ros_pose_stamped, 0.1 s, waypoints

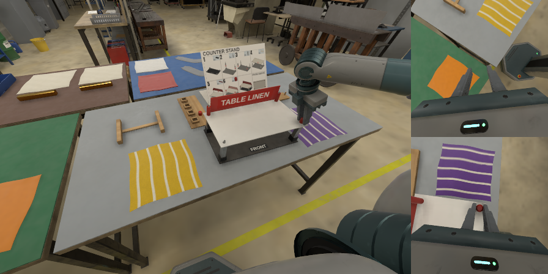R 489 -578 131, 0 -40 -91, -100 0 0, 21. L 407 434 257, 24 -24 -94, -71 -70 0, 45. Base. Camera 130 -25 554, 66 -22 -72, -31 -95 0
right_pose: {position: {x: 0.4890, y: -0.5784, z: 0.1314}, orientation: {x: 0.690, y: -0.693, z: 0.145, w: 0.147}}
right_gripper: {position: 0.0207}
left_pose: {position: {x: 0.4068, y: 0.4345, z: 0.2567}, orientation: {x: 0.909, y: -0.380, z: 0.160, w: 0.066}}
left_gripper: {position: 0.0447}
base: {forward: 0.0000, left: 0.0000, turn_left: 0.000}

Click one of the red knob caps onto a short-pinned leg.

right_pose: {position: {x: 0.4890, y: -0.5780, z: 0.1247}, orientation: {x: 0.691, y: -0.693, z: 0.145, w: 0.147}}
right_gripper: {position: 0.0000}
left_pose: {position: {x: 0.4067, y: 0.4350, z: 0.2566}, orientation: {x: 0.911, y: -0.375, z: 0.158, w: 0.069}}
base: {forward: 0.0004, left: -0.0002, turn_left: 0.000}
